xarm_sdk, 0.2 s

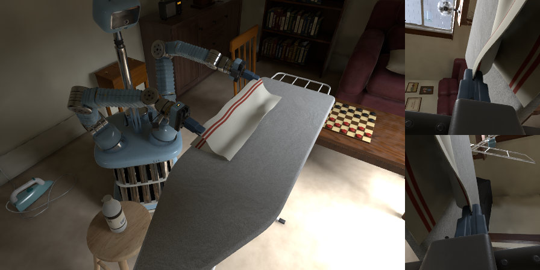R 555 283 951, 69 68 -24, 17 17 97, 2. L 233 610 949, 57 78 -24, -14 -20 -97, 2. Camera 1224 158 1521, -74 15 -65, 20 98 0
right.set_servo_cartesian([555.0, 283.1, 951.1, 103.8, 0.2, 134.5])
right.set_gripper_position(17)
left.set_servo_cartesian([233.1, 609.8, 949.3, -103.9, -0.3, -36.2])
left.set_gripper_position(18)

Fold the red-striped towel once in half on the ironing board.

right.set_servo_cartesian([543.3, 270.5, 926.5, 110.0, 0.1, 134.6])
right.set_gripper_position(0)
left.set_servo_cartesian([222.1, 596.1, 924.8, -110.2, 0.1, -36.2])
left.set_gripper_position(0)
